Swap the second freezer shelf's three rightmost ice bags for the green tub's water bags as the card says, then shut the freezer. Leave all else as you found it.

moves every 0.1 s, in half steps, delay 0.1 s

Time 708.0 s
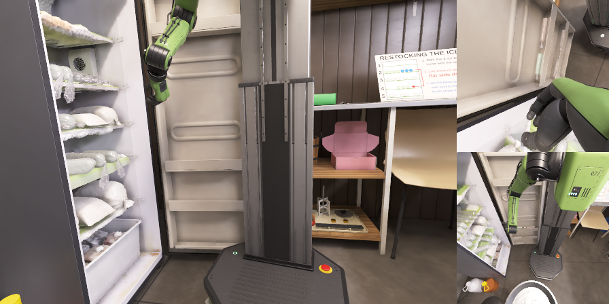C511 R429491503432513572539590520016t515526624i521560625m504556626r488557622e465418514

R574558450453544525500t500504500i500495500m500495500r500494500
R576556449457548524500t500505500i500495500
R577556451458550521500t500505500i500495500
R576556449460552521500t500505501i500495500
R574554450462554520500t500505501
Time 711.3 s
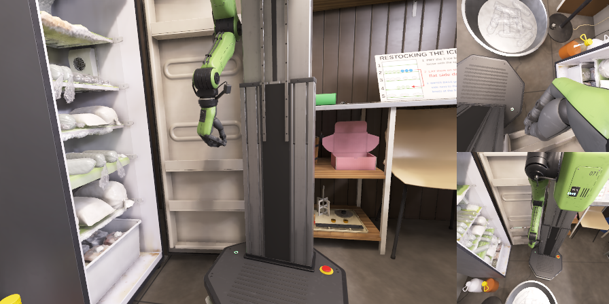C511 R496536466550573547437568462000t514539625i521548625m504549624r488551622e507433502

B499500445
B499500437
Rt501505499 B498500430
Rt501505499i500501500 B498500425
B498500421
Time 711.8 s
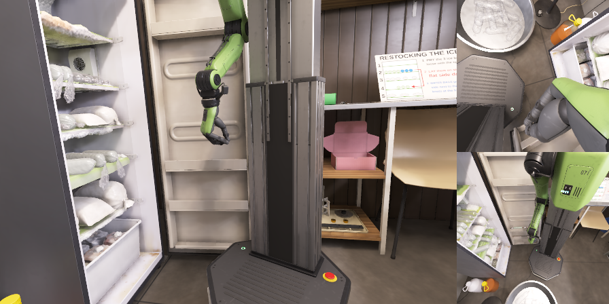C511 R500536477560573533430568479000t514539624i521548625m504549625r488551622e518433509

B499500418
B498500416
B498500416
B498500417
Ri500502500 B498500419
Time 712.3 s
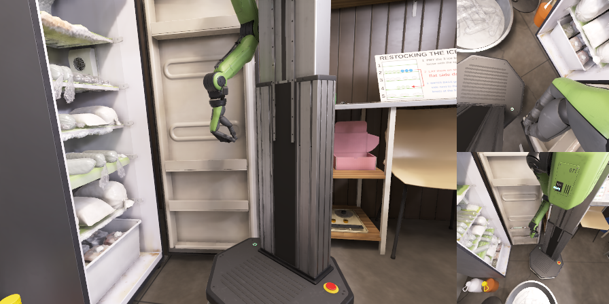C511 R507536487567573516427568499000t514539624i521548625m504549625r488551622e535433513

Rt501504498 B498500423
B498500427
B499500434
B499500442
B499500450
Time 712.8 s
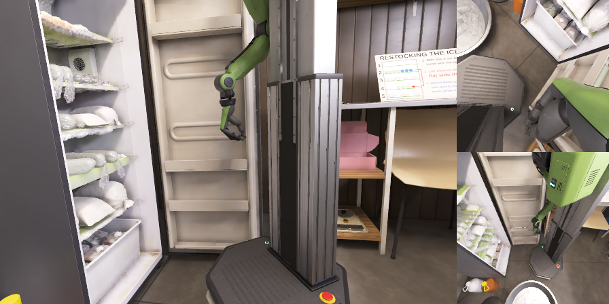C511 R515536495569573498429568517000t514539624i521548625m504549625r488551622e549433513

B499500459
Ri501502500 B499500469
B499500479
Rt500504499 B499500489
Ri500502500 B496500495
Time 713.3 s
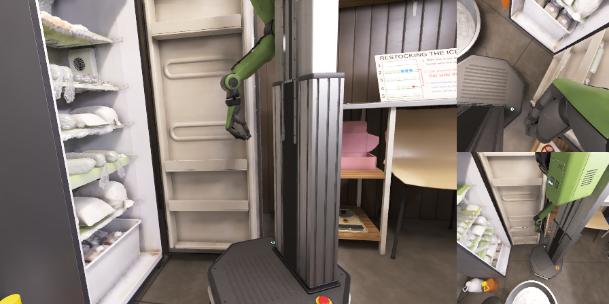C511 R520536497568573491431568525000t514539624i522548625m504549625r488551622e555433512

Ri500502500 B487500496
Ri500502500 B473500491
B460501485
B450501480
B442501478
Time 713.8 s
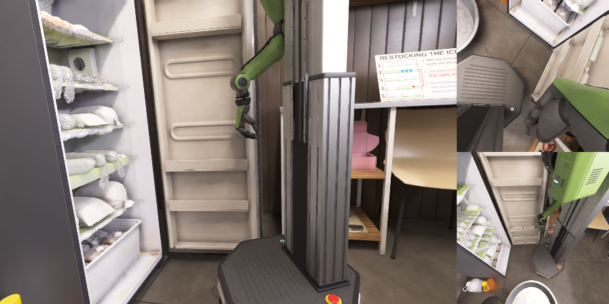C511 R536536502568572489432568527000t514539624i521548625m504549625r488551622e572433515

B436501476
B433502474
Rt501505499 B433502474
B436502476
B441501479
